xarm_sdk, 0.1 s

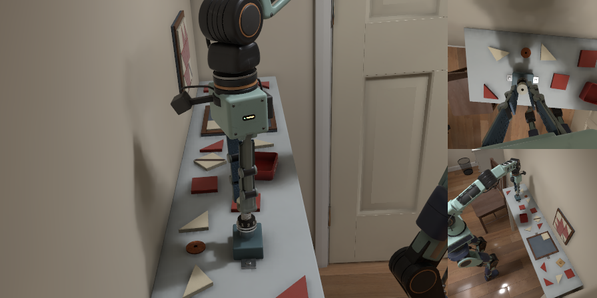R 651 89 106, 0 1 -100, 3 -100 -1, 24. Base. Camera 840 725 518, -22 -87 -44, -95 29 -8
arm.set_servo_cartesian([651.1, 89.2, 106.1, -179.7, -0.3, 1.7])
arm.set_gripper_position(150)
base.move(0.0, 0.0, 0.0)

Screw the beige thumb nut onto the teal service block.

arm.set_servo_cartesian([651.1, 88.6, 103.0, -179.8, -0.3, 1.7])
arm.set_gripper_position(0)
base.move(-0.1, 0.1, 0.0)
